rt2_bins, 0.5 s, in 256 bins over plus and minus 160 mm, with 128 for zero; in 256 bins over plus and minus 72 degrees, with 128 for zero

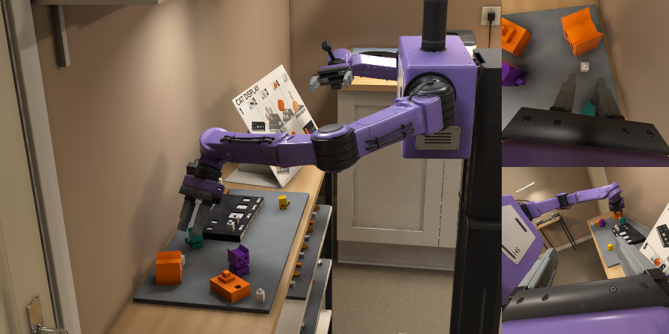R 326 -219 273, 15 99 -7, 97 -17 -19, 94. L 641 381 91, 26 52 -81, 90 -45 0, 32. Base. Camera 260 1917 893, 13 -91 -38, -99 -13 -4

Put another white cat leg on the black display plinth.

0 128 128 128 128 128 128 0 135 140 120 127 128 137 168 128 128 128
